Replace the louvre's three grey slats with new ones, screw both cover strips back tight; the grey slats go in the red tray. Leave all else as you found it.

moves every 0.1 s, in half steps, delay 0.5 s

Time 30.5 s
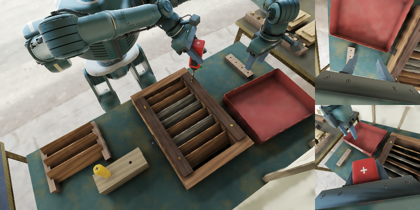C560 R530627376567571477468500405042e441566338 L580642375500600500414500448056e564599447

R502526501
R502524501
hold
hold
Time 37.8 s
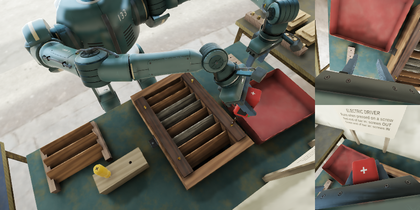C560 R561625322565570472460501409042e451589334 L580642375500600500414500448056e564599447

R503526502
R503526502
R504526501
hold
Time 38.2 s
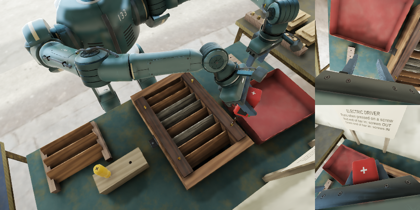C560 R561625321565570472460501409042e451589335 L580642375500600500414500448056e564599447

hold
hold
hold
hold
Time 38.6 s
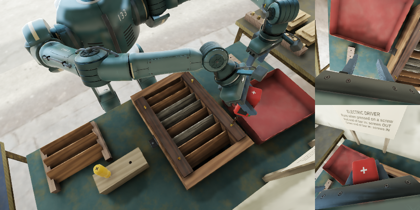C560 R561625322565570472460501409042e451589335 L580642375500600500414500448056e564599447

hold
R503508502
R500488500
R483470493502504501500
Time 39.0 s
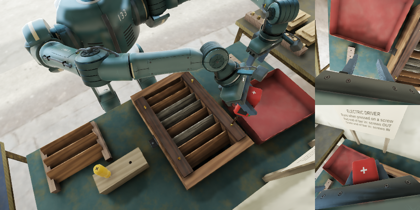C560 R561625322565571472460501408042e451589335 L580642375500600500414500448056e564599447

R456456483500510500500
R426470474500514500500
R404488464500518500500
R394498460500520500500e413450446
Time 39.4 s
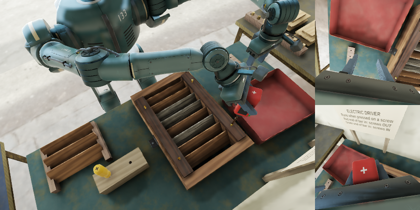C560 R562624322564571472460501408042e451588335 L581642375500600500414500448056e564599447

R392500461500520500500
R395500463502520501500
R394500460502522501500
R396500461501522503500
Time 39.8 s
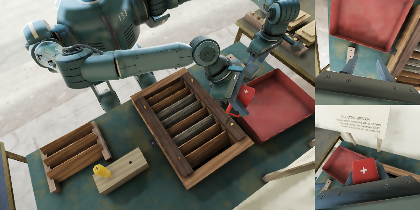C560 R548618316562571466451501413042e439579326 L581642375500600500414500448056e564599447

R395500463501520503500
R393500462500520500500
R392500461500522500500e415484486
R393500462500522500500e416486492
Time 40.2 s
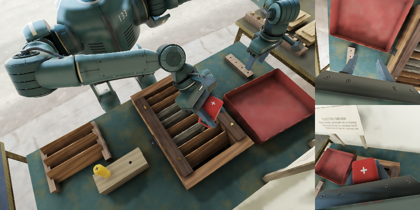C560 R525618308556571457439501421042e421571317 L581642375500600500414500448056e564599447

R393500462502522501500e415494493
R393500462502520501500e414500495
R393502462499520502500
R396512464499518502500
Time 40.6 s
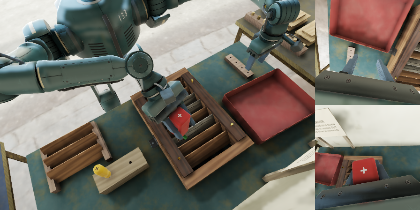C560 R503619299549571450428501431042e403568313 L581642375500600500414500448056e564599447

R404524467502514501500
R426526474
R451524484
R474514492
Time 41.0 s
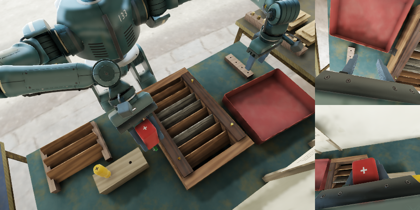C560 R481619291541571443418501442042e385568311 L581642375500600500414500448056e564599447

hold
hold
hold
hold
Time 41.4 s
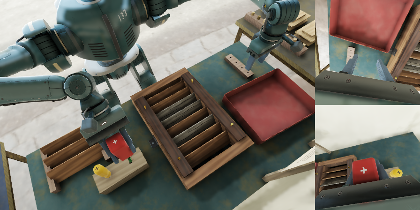C560 R465624285538571441415501448042e370573311 L581642375500600500414500448056e564599447

R498508506499502502500
R497518508
R499522502
R501520496e506502499
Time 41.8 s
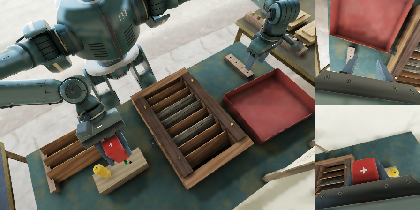C560 R463625285537571441415501448042e369574311 L581642375500600500414500448056e564599447

R502518497
R503512499
R500508500
hold
R499498502498500499500
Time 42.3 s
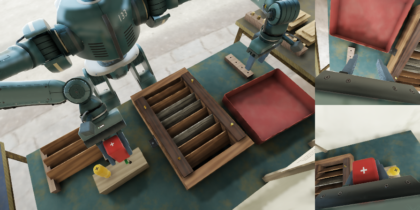C560 R463629285536571440414500448042e370575310 L581642375500600500414500448056e564599447

hold
R500498500
R500502500
R500522500
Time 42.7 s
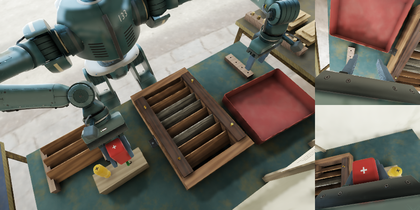C560 R464631285536572440414500448042e371575310 L581642375500600500414500448056e564599447

R499542502
R499552502
R499550502
R499538502
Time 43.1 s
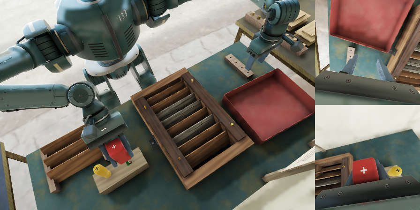C560 R464631285536571440414500448042e371575310 L581642375500600500414500448056e564599447

R499526502
R499512502
R500510500
hold
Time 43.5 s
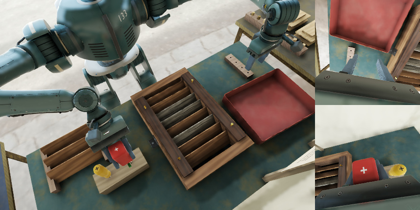C560 R464640285537571440414500448042e372580307 L581642375500600500414500448056e564599447

hold
R500504500502500501524
R500502500
hold
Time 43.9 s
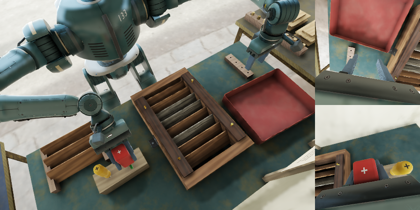C560 R463644285537570439414500448042e373581307 L581642375500600500414500448056e564599447

hold
R500498500
hold
hold
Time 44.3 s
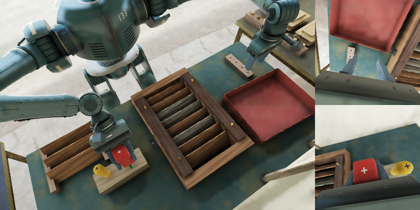C560 R463644285536571440414500448051e373581307 L581642375500600500414500448056e564599447

hold
R492482516 L490508476500500500464
R482462531e481476514 L478516451500498500500
R471446546e471468521 L465524426500496500500
R466434557e463466526 L459528410500496500500
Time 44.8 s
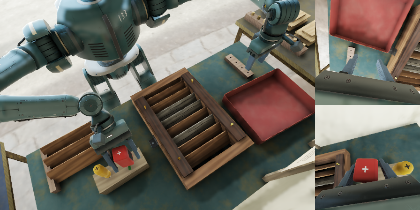C560 R464644285536571440414500448066e373581307 L581642375500600500414500448056e564599447

R464430560e460466531 L457532403500496500500
R459432550503500502490 L457532403500494500500
R447448522513500509500 L455534402500494500500e483498407
R436470491526502515500 L453532401498496499500
